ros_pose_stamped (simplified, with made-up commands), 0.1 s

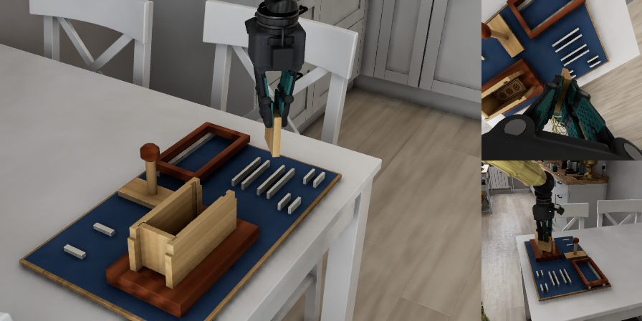R 602 -260 950, 0 -1 -100, -78 -62 1, 11. Camera 201 622 1448, 39 -76 -52, -88 -47 2
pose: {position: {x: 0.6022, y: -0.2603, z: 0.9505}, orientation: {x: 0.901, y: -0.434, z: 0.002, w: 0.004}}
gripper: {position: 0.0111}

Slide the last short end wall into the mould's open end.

pose: {position: {x: 0.6213, y: -0.2058, z: 0.9496}, orientation: {x: 0.962, y: -0.273, z: 0.000, w: 0.000}}
gripper: {position: 0.0003}
